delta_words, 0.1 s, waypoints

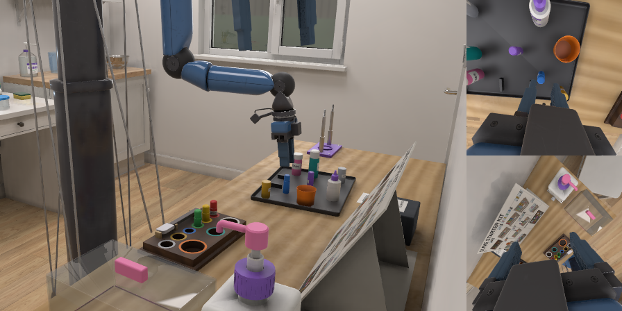R 67 33 694, 13 99 -9, -92 8 -37, 94. L 174 408 1270, 13 99 -8, -46 -1 -89, 30. Base. Camera 517, 1 30 95, 100 -4 0

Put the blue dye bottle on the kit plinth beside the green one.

R right 0 ccw 1 L right 4 down 11 away 4 tipaway 0 B500500500
